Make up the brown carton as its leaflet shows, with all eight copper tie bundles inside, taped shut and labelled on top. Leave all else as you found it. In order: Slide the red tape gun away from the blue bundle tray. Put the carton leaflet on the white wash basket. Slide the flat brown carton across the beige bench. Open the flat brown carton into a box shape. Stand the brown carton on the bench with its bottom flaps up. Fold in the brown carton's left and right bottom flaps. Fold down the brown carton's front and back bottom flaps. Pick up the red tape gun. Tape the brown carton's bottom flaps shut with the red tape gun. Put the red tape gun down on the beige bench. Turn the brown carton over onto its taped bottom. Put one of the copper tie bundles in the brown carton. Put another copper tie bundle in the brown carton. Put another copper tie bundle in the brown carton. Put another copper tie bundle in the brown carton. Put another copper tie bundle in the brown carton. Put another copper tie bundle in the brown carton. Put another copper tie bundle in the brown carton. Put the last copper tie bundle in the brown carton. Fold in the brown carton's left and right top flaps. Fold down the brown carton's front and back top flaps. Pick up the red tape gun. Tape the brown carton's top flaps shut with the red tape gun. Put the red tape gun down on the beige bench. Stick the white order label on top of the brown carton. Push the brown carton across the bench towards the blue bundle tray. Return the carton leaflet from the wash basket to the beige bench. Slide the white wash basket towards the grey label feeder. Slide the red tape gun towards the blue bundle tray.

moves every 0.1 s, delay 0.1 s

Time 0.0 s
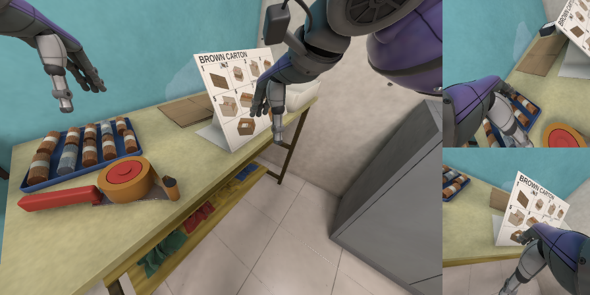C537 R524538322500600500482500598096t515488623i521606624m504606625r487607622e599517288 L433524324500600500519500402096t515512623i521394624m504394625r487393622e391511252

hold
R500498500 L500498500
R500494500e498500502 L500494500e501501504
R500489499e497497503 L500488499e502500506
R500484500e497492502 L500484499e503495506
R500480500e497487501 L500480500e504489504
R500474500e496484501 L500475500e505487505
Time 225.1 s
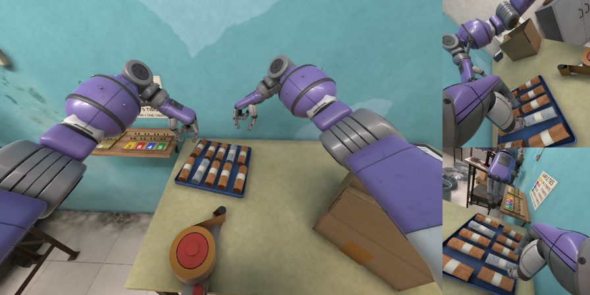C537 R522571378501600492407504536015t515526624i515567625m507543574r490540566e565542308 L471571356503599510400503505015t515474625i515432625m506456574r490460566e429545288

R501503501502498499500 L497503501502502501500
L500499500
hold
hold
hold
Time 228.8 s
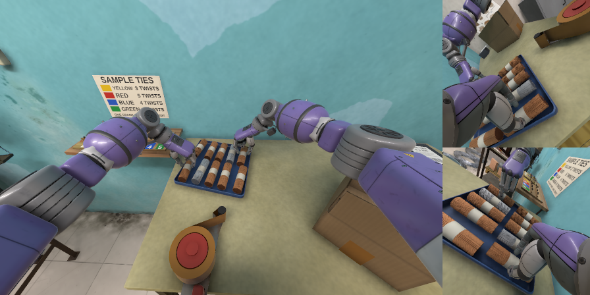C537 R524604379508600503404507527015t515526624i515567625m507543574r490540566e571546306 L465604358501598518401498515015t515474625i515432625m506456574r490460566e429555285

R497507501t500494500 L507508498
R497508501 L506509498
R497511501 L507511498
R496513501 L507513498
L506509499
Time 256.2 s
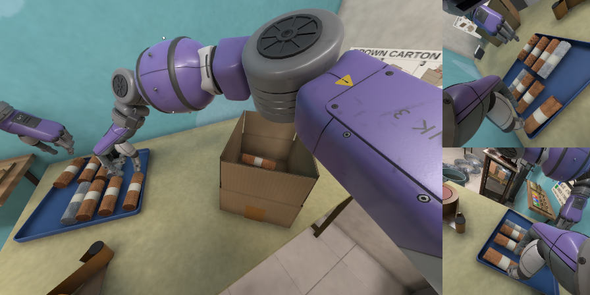C537 R436574322511599499403510480015t515525625i515568625m506543575r490540566e520509299 L374573341479594527403484481014t515474625i515433625m506456574r490460566e397533267

hold
hold
R497514497500499500500e498512504 L497514497
R494528495500497500500e498526507 L495528494
R494535496e498532508 L494535495
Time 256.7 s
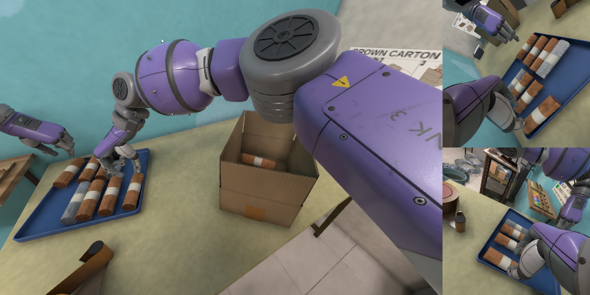C537 R436577321511599499403510479015t515525625i515568625m506543575r490540566e519510300 L373577341479594527403484481014t515474625i515433625m506456574r490460566e396534266

R497531498e499529506 L497531497e497511497
R499520499500499500500e500519504 L499520499e500510498
hold
hold
R500498500
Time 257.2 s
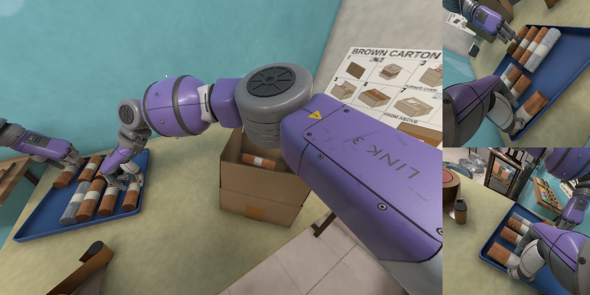C537 R434588320511599499403511477015t515525625i515568625m506543575r490540566e519522302 L372587339479594527403484481014t515474625i515433625m506456574r490460566e395541264

hold
hold
R498502499t500495500i500506500 L502502500t500505500i500495500
R496505499t500494500 L505505501t500507500i500493500
R494508498e496510499 L506508501
R493509498e494515500 L507509502
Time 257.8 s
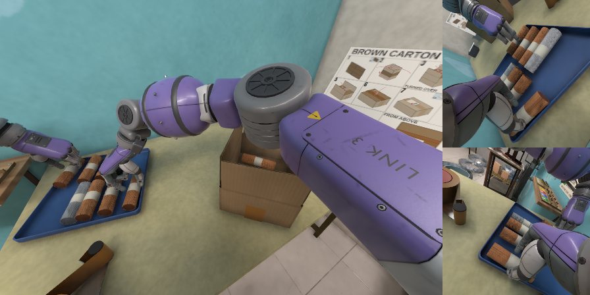C537 R434588320511599499403510477021t515522625i515572625m506543575r490540566e518522302 L373588340479594527403484481020t515478625i515429626m506456574r490460566e394542263

R493511498e495515499 L507511502
R493512498e494516499 L507513502
R495509499 L504511501
Ri499502500 Lt502497500
Rt501506499 Li499498500
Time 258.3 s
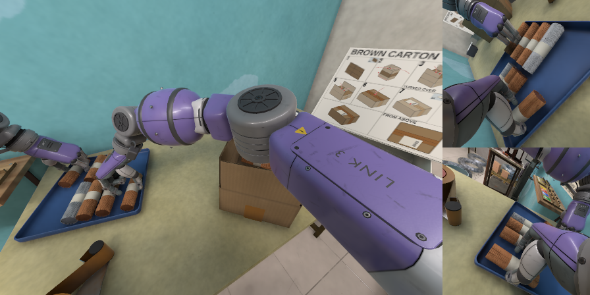C537 R430591319511599499403511477029t514514625i515573625m506543575r490540566e515528302 L376593341479594527403484481025t514482625i515427625m506456574r490460566e394545262

Rt500508499 L500501501
Rt501507500i500498500 Lt500496500i499502500
R500508500t500507500i500496500 Lt500499500i500505500
Ri500496500
Rt500506500i500495500 Li500506500
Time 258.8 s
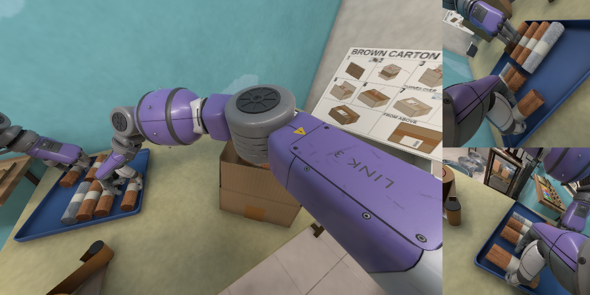C537 R430591319512599500403512477029t515514624i515571625m506543575r490540566e515528301 L376593341479594527403484481022t515480625i515429625m506456574r490460566e394545262

Ri500495500 Li500505500
Ri500495500 Li500505500
Rt501502500i500495500 Li500506500
Ri500495500 Li500503500
Ri500495500 Lt501485497i502513496m500500499r500500499
